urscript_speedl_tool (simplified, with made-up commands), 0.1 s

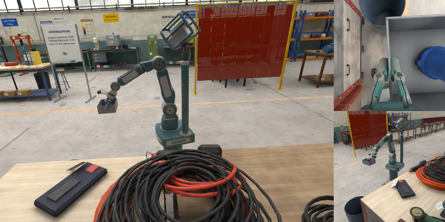R -496 557 1406, -50 87 -6, -13 0 99, 3. Base. Camera 1609, -2 39 92, 100 4 0

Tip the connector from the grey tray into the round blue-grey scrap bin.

speedl(in_tool([0.000, 0.000, 0.000, 0.00, 0.00, 0.00]), a=5)
rq_move(255)
set_base([0.291, 0.038, -0.24])
